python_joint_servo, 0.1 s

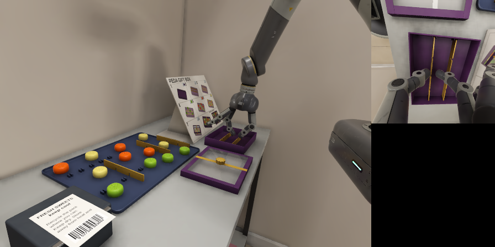R joints 46 34 -7 112 5 35 -64, 394 -404 879, 9 -3 -100, 99 -13 9, 11, tips 0 -19 176, 30 123 158, 0 16 178, -30 119 162. Torso joints 775. Base. Camera 328 464 1156, 32 -90 -29, -94 -35 6
arm.servo_j([0.799, 0.598, -0.127, 1.953, 0.080, 0.611, -1.121])
arm.gripper.move(0.011)
arm.move_thumb(0.000, -0.019, 0.176)
arm.move_index(0.030, 0.123, 0.158)
arm.move_middle(0.000, 0.016, 0.178)
arm.move_ring(-0.030, 0.119, 0.162)
torso.move(0.775)
base.move(0.000, 0.000, 0.000)

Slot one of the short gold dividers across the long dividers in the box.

arm.servo_j([0.749, 0.528, -0.114, 2.017, 0.063, 0.626, -1.198])
arm.gripper.move(0.012)
arm.move_thumb(0.000, -0.018, 0.176)
arm.move_index(0.030, 0.126, 0.156)
arm.move_ring(-0.030, 0.125, 0.157)
